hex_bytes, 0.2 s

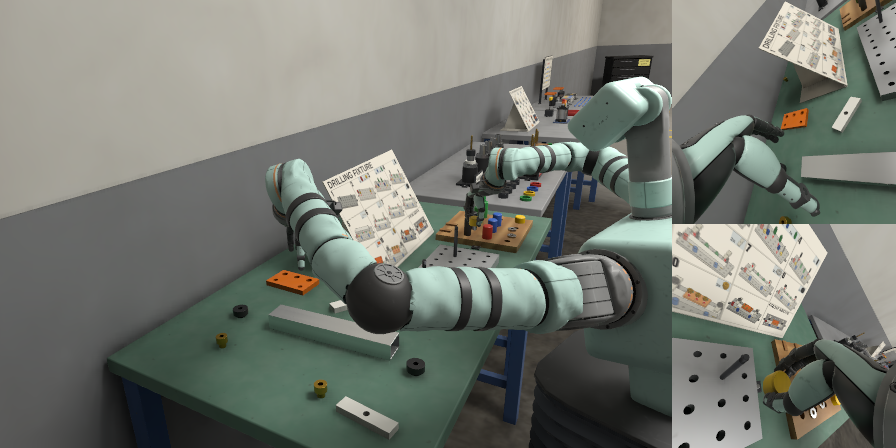R 359 461 1247, 0 100 1, -25 -1 97, 26, tips 13 19 104, 20 57 105, 6 57 105. L -92 396 901, 0 100 0, 19 0 -98, 81, tips 13 10 103, 18 -89 104, 3 -90 105. Base. Camera 589, -1 34 94, 100 4 0

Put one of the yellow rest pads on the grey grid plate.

8F271B87A800800800DDD8008008008008008008008008007FC804801800800800000800800800800800800800800800800800800
